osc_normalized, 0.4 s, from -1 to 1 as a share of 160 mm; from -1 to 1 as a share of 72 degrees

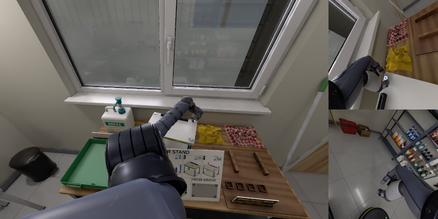R 588 -105 340, 0 -1 -100, 13 -99 1, 7, tips 15 31 125, 16 62 125, 6 44 75, -9 41 66, -21 39 59. L 484 620 215, -2 11 -99, -99 -13 0, 8, tips 16 -30 124, 15 -62 125, 6 -44 74, -10 -40 66, -21 -39 59. Base. Head 72 39. Camera 76 82 829, 24 74 -63, 95 -31 0

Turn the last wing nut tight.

[0.000, 0.000, 0.000, 0.000, 0.000, 0.000, 0.86, 0.000, 0.000, 0.000, 0.000, 0.000, 0.000, 0.000, 0.000, 0.000, 0.000, 0.000, 0.000, 0.000, 0.000, 0.000, -0.008, -0.001, -0.001, 0.050, -0.018, -0.607, 0.88, 0.000, 0.000, 0.000, 0.000, 0.000, 0.000, 0.000, 0.000, 0.000, 0.000, 0.000, 0.000, 0.000, 0.000, 0.000, 0.000, 0.000, 0.000, 0.000, 0.000]
